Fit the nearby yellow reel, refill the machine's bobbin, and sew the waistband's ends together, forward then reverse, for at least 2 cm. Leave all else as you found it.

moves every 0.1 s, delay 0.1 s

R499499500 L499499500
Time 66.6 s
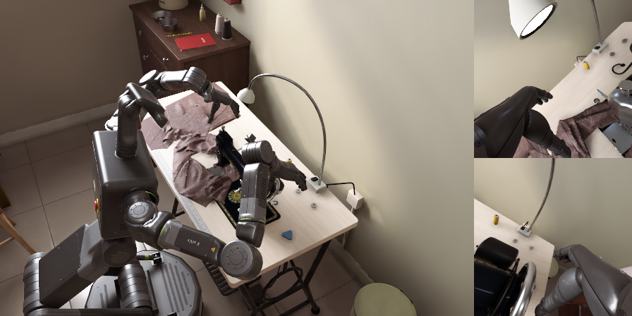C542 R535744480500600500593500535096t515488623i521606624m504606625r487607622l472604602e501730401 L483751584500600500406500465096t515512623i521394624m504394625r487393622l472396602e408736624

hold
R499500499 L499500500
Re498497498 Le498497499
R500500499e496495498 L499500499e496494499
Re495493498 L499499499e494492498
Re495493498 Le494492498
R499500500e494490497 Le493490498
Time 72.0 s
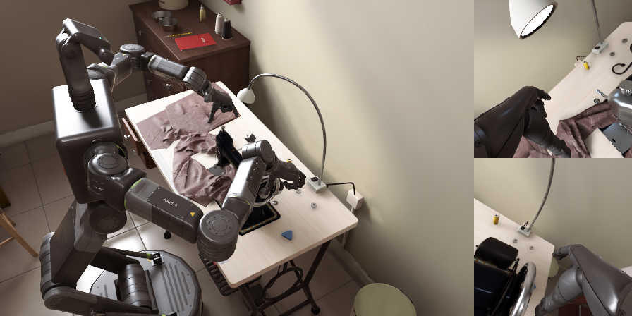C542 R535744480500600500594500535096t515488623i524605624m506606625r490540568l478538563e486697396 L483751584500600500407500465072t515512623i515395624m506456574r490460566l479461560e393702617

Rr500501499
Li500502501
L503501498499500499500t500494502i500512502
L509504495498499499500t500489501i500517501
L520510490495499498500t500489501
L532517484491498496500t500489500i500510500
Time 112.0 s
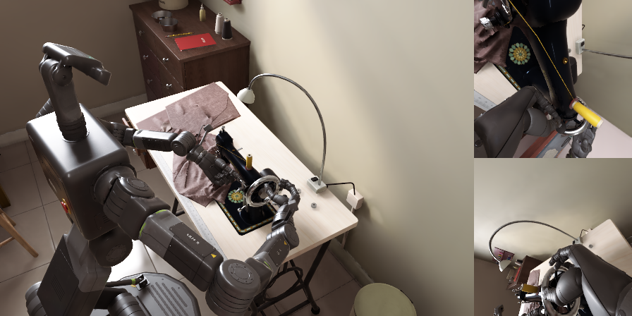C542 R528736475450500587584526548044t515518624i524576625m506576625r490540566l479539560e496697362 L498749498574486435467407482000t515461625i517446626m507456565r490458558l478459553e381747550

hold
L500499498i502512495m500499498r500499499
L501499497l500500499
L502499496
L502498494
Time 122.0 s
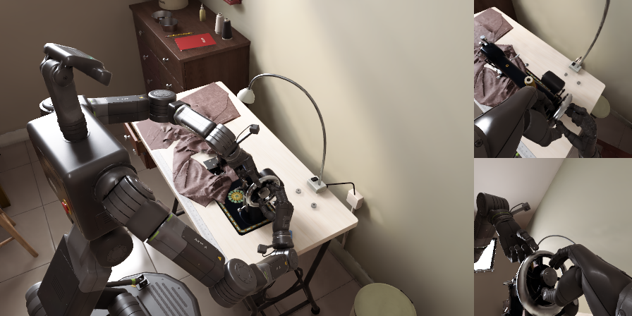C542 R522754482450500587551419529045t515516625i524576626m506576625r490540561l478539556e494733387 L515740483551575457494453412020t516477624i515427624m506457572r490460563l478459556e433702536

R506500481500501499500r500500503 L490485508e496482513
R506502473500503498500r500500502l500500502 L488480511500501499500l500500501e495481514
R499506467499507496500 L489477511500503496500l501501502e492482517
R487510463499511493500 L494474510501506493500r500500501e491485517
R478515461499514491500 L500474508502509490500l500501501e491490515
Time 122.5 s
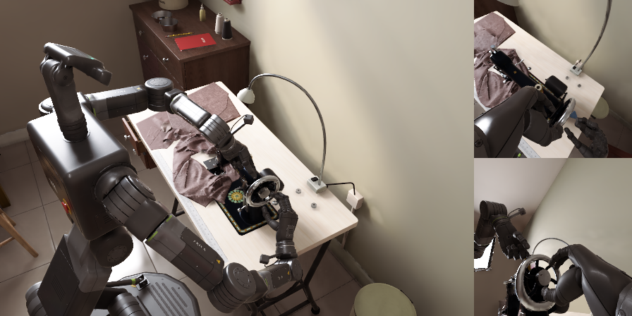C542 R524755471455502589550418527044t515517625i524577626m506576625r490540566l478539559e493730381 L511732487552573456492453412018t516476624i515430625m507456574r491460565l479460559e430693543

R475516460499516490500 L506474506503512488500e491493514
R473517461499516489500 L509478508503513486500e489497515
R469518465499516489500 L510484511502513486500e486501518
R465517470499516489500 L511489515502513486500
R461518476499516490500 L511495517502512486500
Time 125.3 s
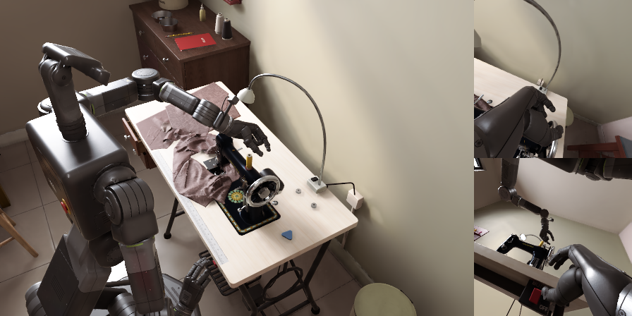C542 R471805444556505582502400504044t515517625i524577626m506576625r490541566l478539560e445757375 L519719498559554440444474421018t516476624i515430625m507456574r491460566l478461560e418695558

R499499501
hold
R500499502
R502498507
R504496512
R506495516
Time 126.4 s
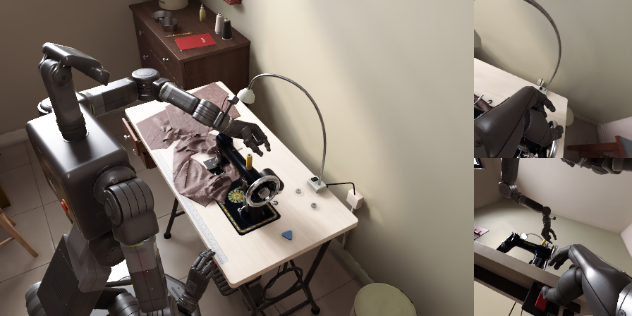C542 R475803451556505582503400504044t516518625i524577626m506576625r490541566l478539560e447758377 L519719498559554440444474421018t516476624i515430625m507456574r491460566l478461560e418695558

R504498504e506499501
R503498503
R501499500t498500500
R497501496
R492504488t497501500
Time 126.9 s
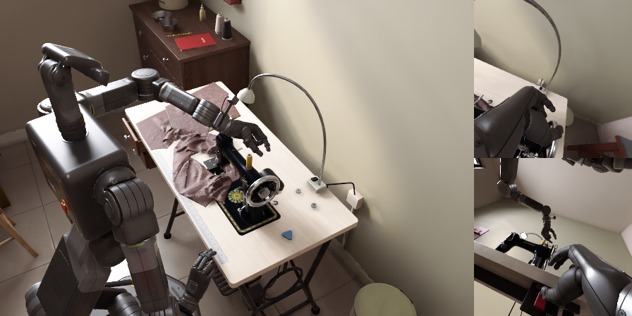C542 R476803451556505582503400504044t515517624i524577626m506576625r490541566l478539560e448757376 L519719498559554440444474421018t516476624i515430625m507456574r491460566l478461560e418695558

R487505483
R487505484t500501500
R490503490t501500500
R495501495
hold
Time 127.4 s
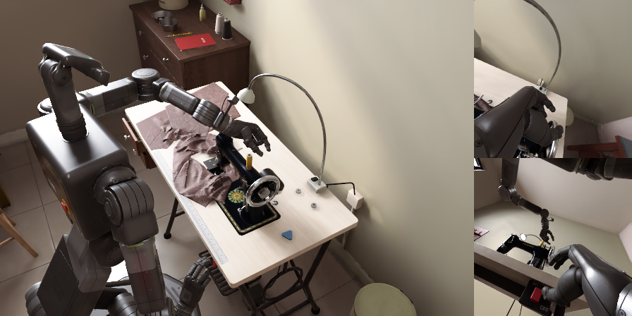C542 R471805444556505582503400504044t515518625i524577626m506576625r490541566l478539560e445757375 L519719498559554440444474421018t516476624i515430625m507456574r491460566l478461560e418695558

hold
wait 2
R499501501
R499502501
R499504501e496505498 L500499501e501500501
R500505500e496507496 Le502501501
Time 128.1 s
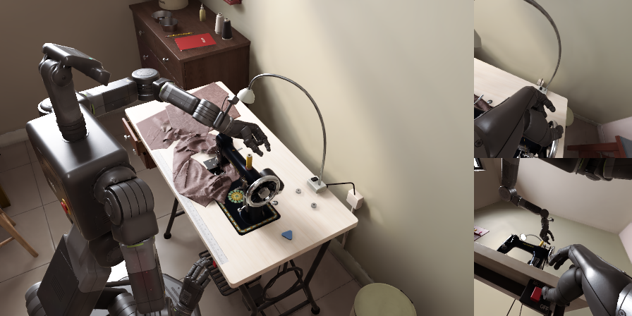C542 R471806444556505582502400504044t515518625i524577626m506576625r490541566l478539560e445758376 L519719498559554440444474421018t516476624i515430625m507456574r491460566l478461560e418695558

R500507500e496508497 Le502503501
R500508501e497508499 L499497500e501503501
R499510501e497511500 Le502505501
R499511501e497512499 Le502506502
R500512501e497513499 Le502506502
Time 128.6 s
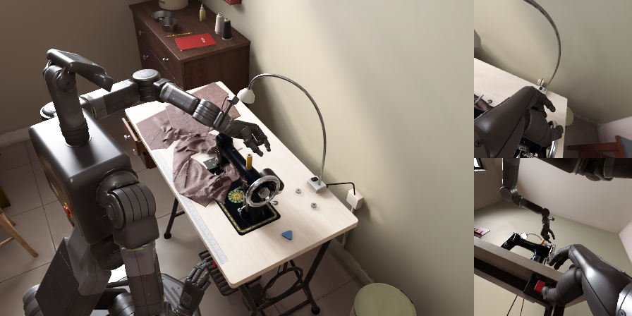C542 R471810444556505582502400504044t515518625i524577626m506576625r490541566l478539560e443762375 L519719498559554440444474421018t516476624i515430625m507456574r491460566l478461560e418696559

R500514501e497514500 Le503506502
R500515501e498515500 L500498501e503507502
R500516500e498516499 Le504508502
R499517500e498517499 Le504509502
R499518501e498518499 L499499501e504509502
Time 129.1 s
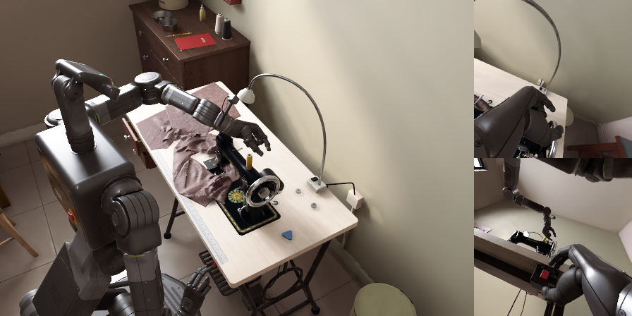C542 R471819444556505582503400504044t515518625i524577626m506576625r490541566l478539560e441772375 L519719498559554440444474421018t516476624i515430625m507456574r491460566l478461560e420701560

R499519501e499519500 Le505509502
R500521500e499520500 Le505511502
R500521500500500501500e499521500 Le506511502
R500522501e499521500 Le506511502
R499522501499500500500e499522501 L499498501e507511502
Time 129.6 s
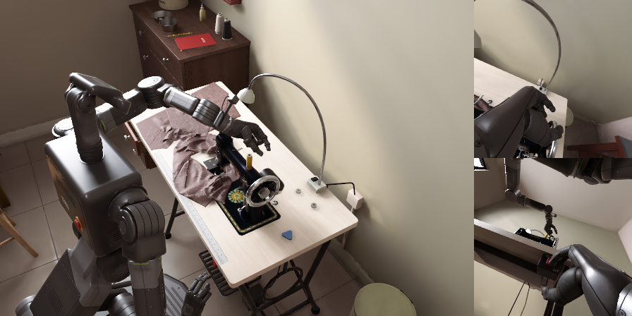C542 R470830444556505583503400504044t515518625i524577626m506576625r490541566l478539560e441783375 L519719498559555440445474421018t516476624i515430625m507456574r491460566l478461560e423706561

R500523501e499522502 Le507511502
R499523500e500523503 Le507511502
R500524500e500523504 Le508511502
R500524500e500524504 Le508512501
R500523501e500523503 Le508512501
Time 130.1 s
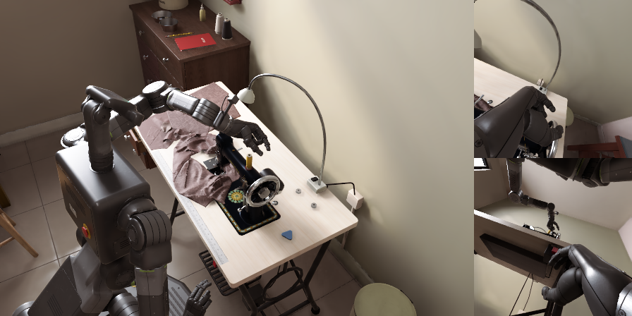C542 R470841444556506582503400505044t515518625i524577626m506576625r490541566l478539560e441792376 L519718498559554440444474421018t516476624i515430625m507456574r491460566l478461560e426711562

R499522501e501522502 Le508512501
R499521501e501522501 Le509511501
R499521500e501522500 L499499500e509512501
R500521500e501522500 Le509512500
R500521500e501521500 Le509512500
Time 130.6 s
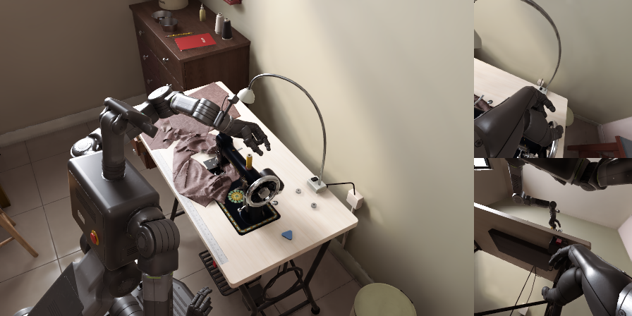C542 R470853444556506582503400505044t515518625i524577626m506576625r490541566l478539560e441804377 L519718498559554440444474421018t516476624i515430625m507456574r491460566l478461560e431717562

R500521500e501521500 Le509512500
R499521500e501522500 Le510512500
R499521500e502522500 Le510512499
R499521500e502522500 L499499500e510512499
R500520500e502521499 Le510512498
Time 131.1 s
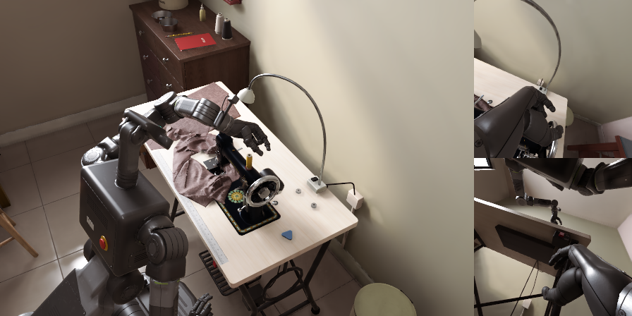C542 R470864444556506582503400505044t515518625i524577626m506576625r490541566l478539560e442815378 L519718498559554440444474421018t516476624i515430625m507456574r491460566l478461560e435723562

R500519501e502521498 Le510513498
R499518500e502520497 Le510513497
R499517500e502519497 Le509512497
R499516500e501518499 Le508511497
R500515500e501516500 L498499500e507510497
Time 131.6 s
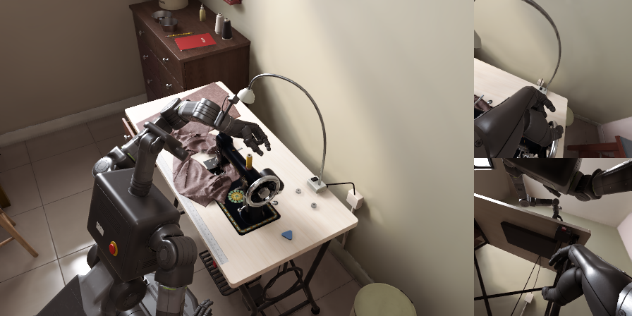C542 R470875444556506582503400505044t515518625i524577626m506576625r490541566l478539560e443826377 L519718498559555440444474421018t516476624i515430625m507456574r491460566l478461560e440730561

R500514500e501515501 Le506509497
R499513500e500514501 L499501500e505509497
R499511501e500512501 Le505508497
R499510500e500511501 Le504507498
R500508500e500509501 Le503506498
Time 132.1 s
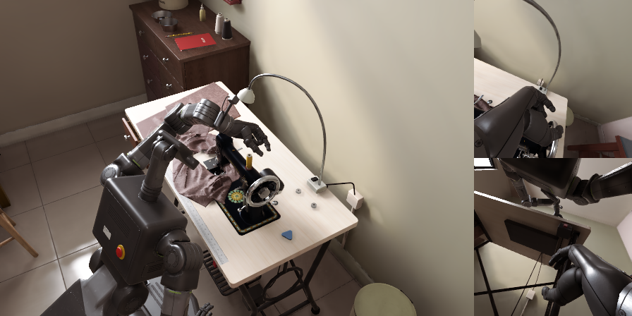C542 R470882444556506582503400505044t515518625i524577626m506576625r490541566l478539560e443833377 L519719498559555440444474421018t516476624i515430625m507456574r491460566l478461560e443734559

R499507500e499508501 Le503506498
R499505501e499507501 L500500501
R500503500e498505501
R500502500e498504501 L499501501
hold
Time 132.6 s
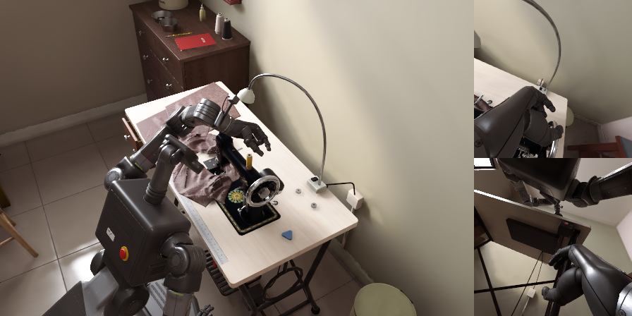C542 R471885444556506582503400505044t515518625i524577626m506576625r490541566l478539560e442837377 L520719498559555440444474421018t516476624i515430625m507456574r491460566l478461560e445736558

R499500500501500500500 L499500500
hold
hold
L499500501
hold
hold
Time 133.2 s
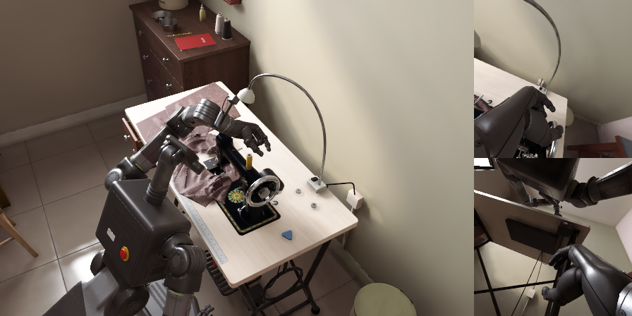C542 R471886444556505582503400504044t515518625i524577626m506576625r490541566l478539560e442837377 L519719498559554440444474421018t516476624i515430625m507456574r491460566l478461560e445736558

Re513501497
Re523501496
Re528502496
Re526502499
Re525503500
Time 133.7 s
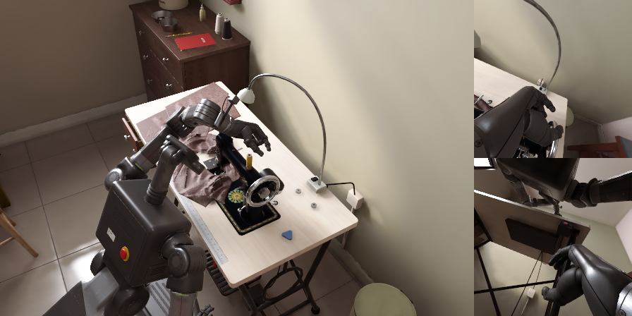C542 R471886444556505582503400504044t515518625i524577626m506576625r490541566l478539560e449838376 L519719498559554440444474421018t516476624i515430625m507456574r491460566l478461560e445736558

Re525502502
Re524503503
Re524503504
Rt500501500i500498500m500499500e522504505
R500501505498500500500t500505500i500494500m500495500
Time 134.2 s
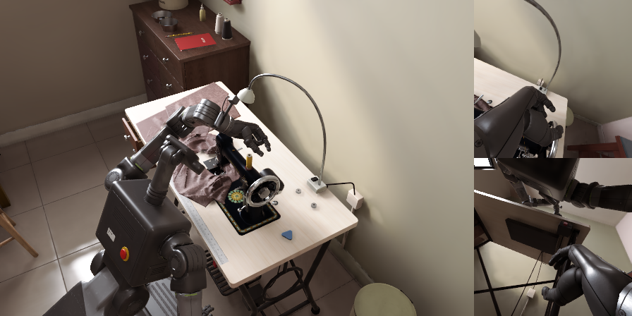C542 R471886444556505582503400504044t515518625i524577626m506576625r490541566l478539560e462839377 L520719498559554440444474421018t516476624i515430625m507456574r491460566l478461560e445736558

R501504510496499502500e501500501
R503509521492498504500t500505500i500494500m500495500e498499500
R504514532488497507500t500505500i500494500m500495500
R506518540485497508500t500505500i500494500m500495500
R507520543484496509500t500505500i500494500m500495500
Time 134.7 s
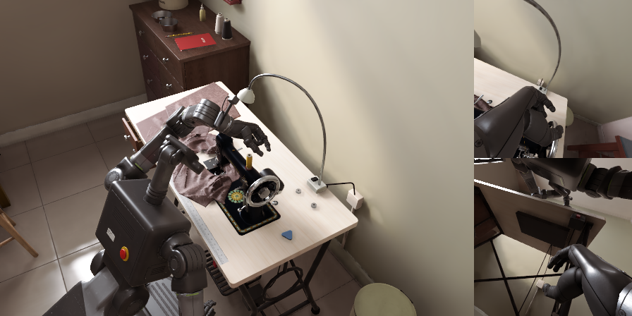C542 R472891455553520582510402517029t515524625i524567626m506569625r490541566l478539560e465839378 L519719498559554440444474421018t516476624i515430625m507456574r491460566l478461560e445736558

R507521545483496510500t500505500i500494500m500495500
R507521545483496510500t500505500i500494500m500495500
R507521546483496510500t500505500i500494500m500495500
R508521547483496509500t500505500i500493500m500495500
R507521545483497509500t500505500i500493500m500495500e505511514
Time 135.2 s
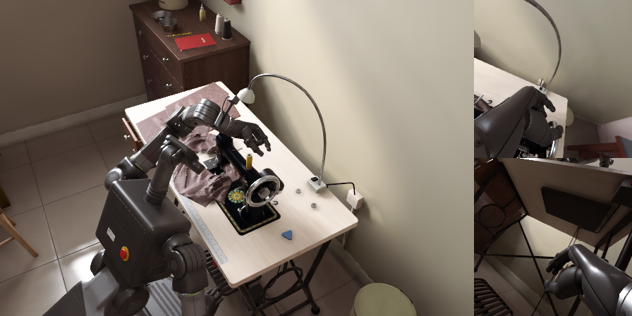C542 R476905480541554574524416548011t515532625i524557626m506560625r490541566l478539560e468843382 L520719498559554440444474421018t516476624i515430625m507456574r491460566l478461560e445736558

R507521544483497510500t500505500i500493500m500495500
R506522540483499511500t500505500m500495500
R505523535484500511500t500506500m500494500
R503523527484502510500t500506500m500495500
R503523522484504510500t500503499i499498499m500498499
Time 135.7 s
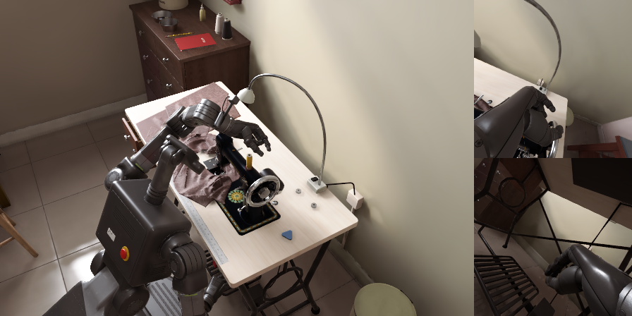C542 R479917497529577557536436568000t515539625i524551626m506553626r490541566l478539560e466849390 L519719498559554440444474421018t516476624i515430625m507456574r491460566l478461560e445736558

R501524518484505511500t501512495i498494497m499494497r500500499l501500498e461513522
R501524515485506511500t502520492i497490496m499491495r500500497l501500497e464512526
R501525513485507510500t501514495i498494497m499494497e475512528
R501525514485507510500t501504499i500498499m500499500r500500497l501500497e495512529
R501525515485506510500t501502499i500498499r500500497e513512530
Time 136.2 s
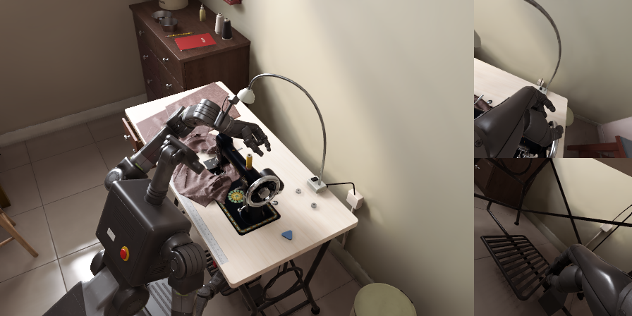C542 R479930505517593531553464577000t515544624i523550625m506550624r491541563l479539557e450855401 L519719498559554440444474421018t516476624i515430625m507456574r491460566l478461560e445736558

R501526513484506510500t500502499i500498500m501500500l500500498e521511531
R500527513484506511500r499501498l500501498e521510534
R500529512484506511500m500499499
R501531512485506511500t500503499l500501500
R501535510486506510500i499498499
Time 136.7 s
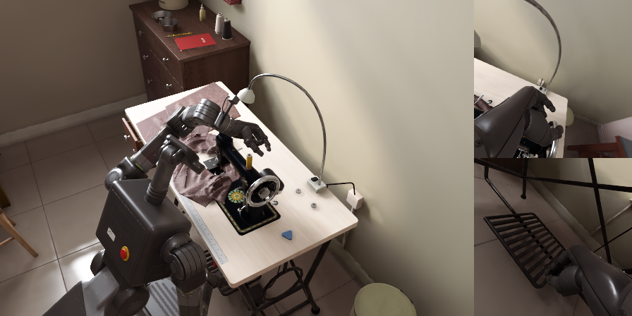C542 R479945511501600504565496576000t515542624i524550626m506551625r490541560l479540554e458861418 L519719498559554440444474421018t516476624i515430625m507456574r491460566l478461560e445736558

R500531507489505508500l500500501
R499522504492504505500
R499512502
hold
R500500500500500500500
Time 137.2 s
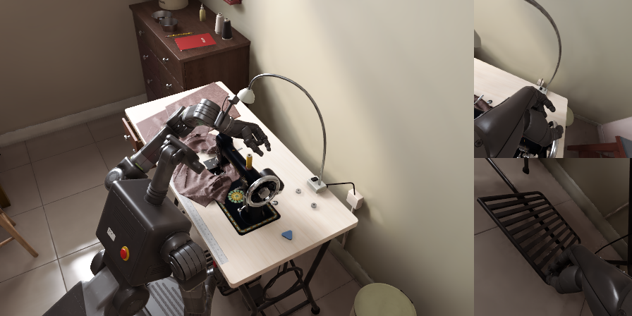C542 R479958513491599490569514571000t515542624i524550626m506551625r490541560l478541555e461862435 L519719498559554440444474421018t516476624i515430625m507456574r491460566l478461560e445736558

hold
R500499499
R500501499
R500506499
R501511501
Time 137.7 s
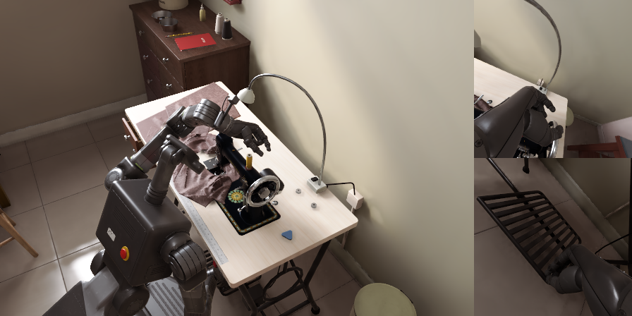C542 R479958513491599490569514571000t515542624i524550626m506551625r490541560l478541555e461862435 L519719498559554440444474421018t516476624i515430625m507456574r491460566l478461560e445736558

R501514500
R502515500
R501519497
R502521496t502507498i500501500r500500501
R502520496t504521492i499496498m499493497
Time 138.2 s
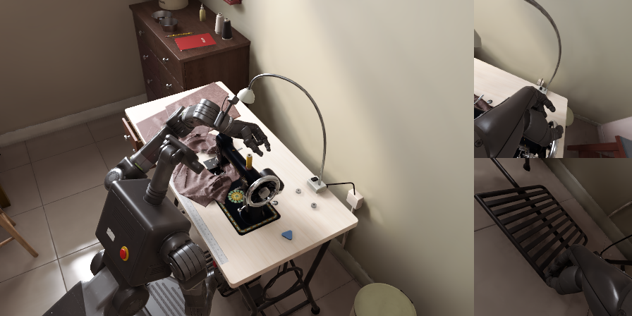C542 R479965514490599491569514571000t513539625i522545623m506548623r490541560l478541555e461861443 L519719498559554440444474421018t516476624i515430625m507456574r491460566l478461560e445736558

R503517495t506534483i497490495m499489493r500500499l501500499
R503512495t507539479i497488494m499487492r500501497l500501498
hold
R503506495m499489493r500501497l500501498
Ri497489494l500500498
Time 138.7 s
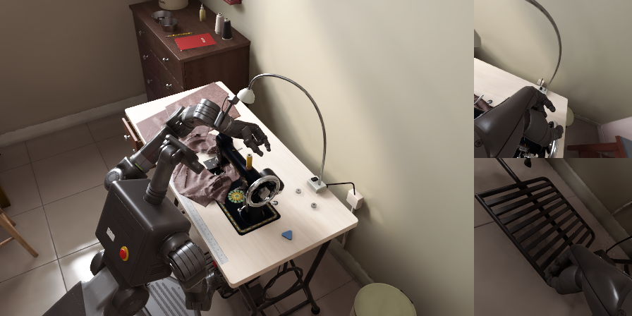C542 R479969514490599490569514571000t513540624i521544623m505546622r490542558l478542553e462861447 L519719498559554440444474421018t516476624i515430625m507456574r491460566l478461560e445736558

Rt507536480r500501498
Rt506535482i498490495m499490494
Rt507537480i497490494m499489493
hold
Rt507534482i498491495m499490494
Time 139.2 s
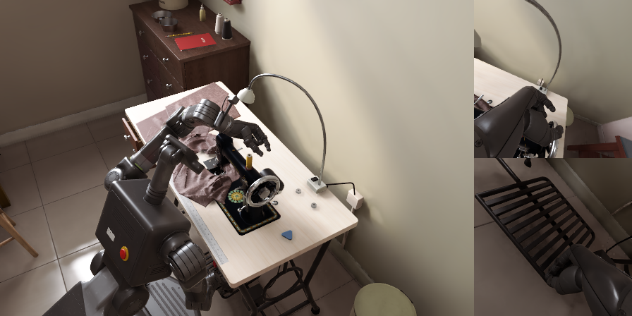C542 R479969514490599490569514571000t513540624i521544623m505546622r490543556l478541551e461861447 L519719498559554440444474421018t516476624i515430625m507456574r491460566l478461560e445736558

Rt507537480i497489494m499489493
hold
Rt506534482i497491495m499491494
Rt505532484i497492496m499491495
Rt506533483
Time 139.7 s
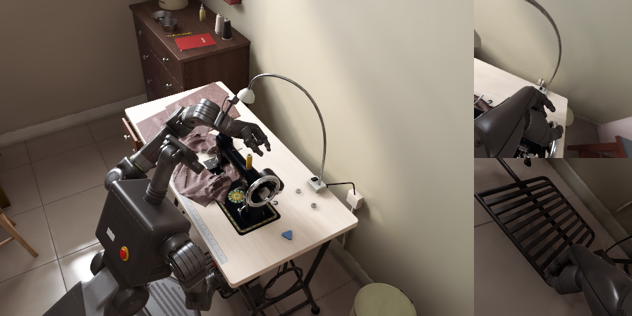C542 R479969514490599490569514571000t514541624i523543623m506546622r490543556l478541551e462861447 L519719498559554440444474421018t516476624i515430625m507456574r491460566l478461560e445736558

Rt506534482m499490494
Rt505533483i496493496m500491494
Rt505531485i496494497m500492495
Rt505530485i496495497m499493495r500500501
Rt506534482i496492495m500491494
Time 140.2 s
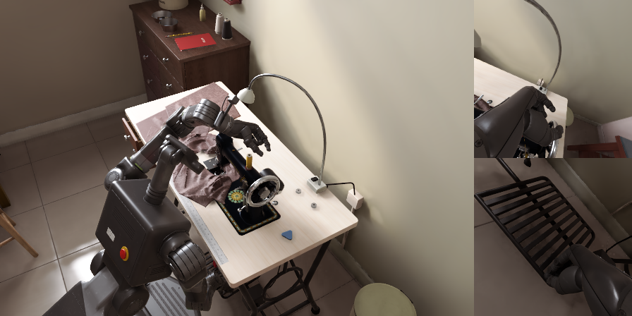C542 R479969515490599490569514571000t512541624i520544623m505546622r490543556l478541551e461861448 L519719498559554440444474421018t516476624i515430625m507456574r491460566l478461560e445736558

Rt507536480i498489493m499490493
Rt506533483i498491495m498492495
Rt506536480i496490495m499489493r500500499
Ri496489494
hold
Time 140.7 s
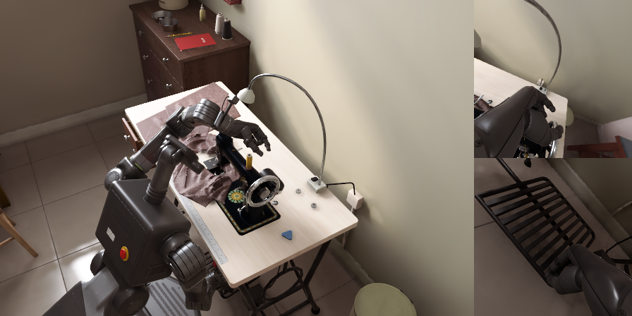C542 R479969515490599490569514571000t513541624i521544623m505546622r490543556l478541551e461861447 L519719498559554440444474421018t516476624i515430625m507456574r491460566l478461560e445736558

hold
hold
hold
hold
hold
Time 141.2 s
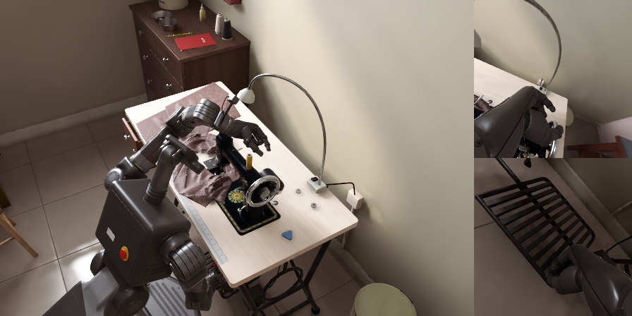C542 R479969515490599490569514571000t513541624i522544623m505545622r490543556l478541551e462861447 L519719498559554440444474421018t516476624i515430625m507456574r491460566l478461560e445736558

hold
hold
hold
hold
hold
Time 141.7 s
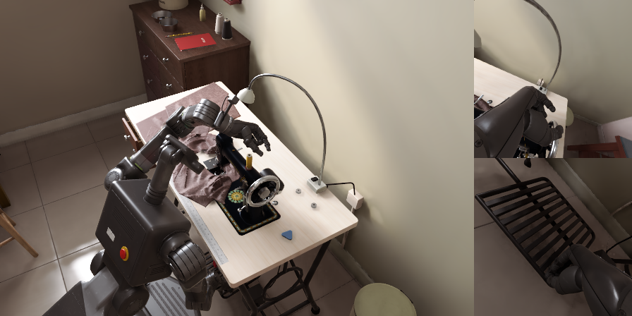C542 R479969515490599490569514571000t513541624i522544623m505545622r490543556l478541551e462861447 L519719498559554440444474421018t516476624i515430625m507456574r491460566l478461560e445736558

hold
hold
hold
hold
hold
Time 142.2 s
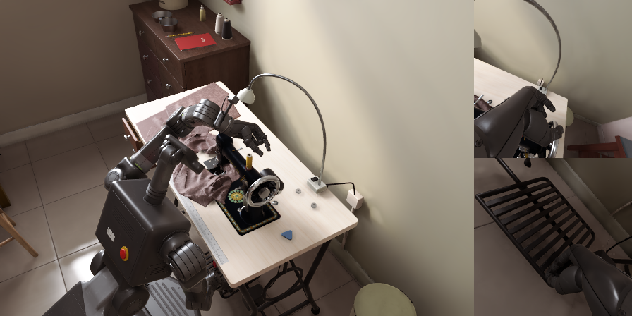C542 R479969515490599490569514571000t513541624i522544623m505545622r490543556l478541551e462861447 L519719498559554440444474421018t516476624i515430625m507456574r491460566l478461560e445736558

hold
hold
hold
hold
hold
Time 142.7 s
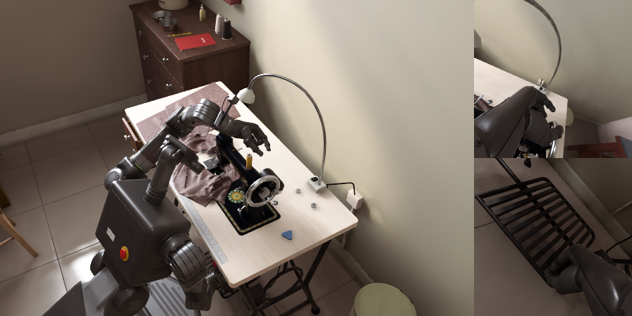C542 R479969515490599490569514571000t513541624i522544623m505545622r490543556l478541551e462861447 L519719498559554440444474421018t516476624i515430625m507456574r491460566l478461560e445736558

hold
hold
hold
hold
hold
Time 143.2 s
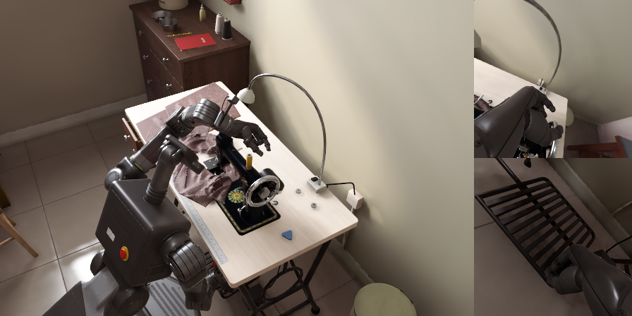C542 R479969515490599490569514571000t513541624i522544623m505545622r490543556l478541551e462861447 L519719498559554440444474421018t516476624i515430625m507456574r491460566l478461560e445736558

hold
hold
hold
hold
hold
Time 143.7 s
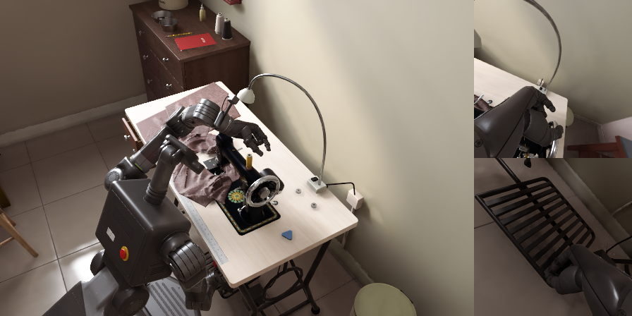C542 R479969515490599490569514571000t513541624i522544623m505545622r490543556l478541551e462861447 L519719498559554440444474421018t516476624i515430625m507456574r491460566l478461560e445736558

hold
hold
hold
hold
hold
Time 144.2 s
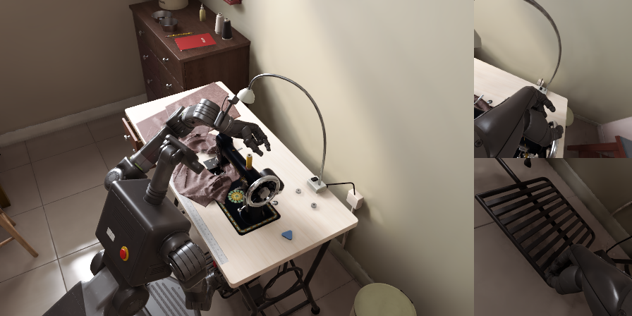C542 R479969515490599490569514571000t513541624i522544623m505545622r490543556l478541551e462861447 L519719498559554440444474421018t516476624i515430625m507456574r491460566l478461560e445736558

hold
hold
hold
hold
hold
